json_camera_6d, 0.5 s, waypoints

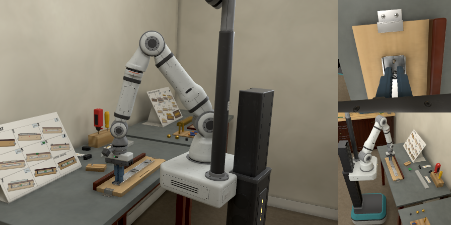R -214 285 1330, -3 98 20, -92 -11 38, 8. Base. Camera 587, 3 -98 -20
{"arm": {"position": [-0.214, 0.285, 1.330], "rotation": [-0.396, 0.171, -0.902, -0.918, -0.106, 0.382], "gripper": 0.008}, "base": [0.000, 0.000, 0.000]}

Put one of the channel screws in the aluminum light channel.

{"arm": {"position": [-0.214, 0.287, 1.330], "rotation": [-0.392, 0.171, -0.904, -0.919, -0.110, 0.378], "gripper": 0.023}, "base": [0.000, 0.000, 0.000]}
